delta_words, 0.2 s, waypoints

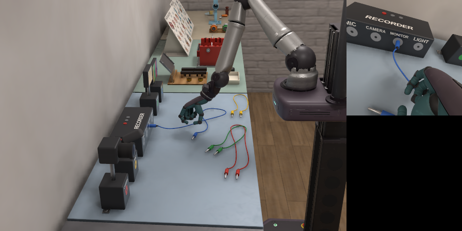R 46 822 1649, -8 94 -33, -92 6 39, 11, tips 17 28 107, 17 66 108, 7 44 74, -10 40 66, -21 39 59. Base. Camera 864, -2 42 91, 100 4 0

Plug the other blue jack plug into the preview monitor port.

R right 28 down 10 away 2 tipaway 1 ccw 8 tipleft 3 open 1t500500500i500500500m500500500r500500500l500500500 B500500500
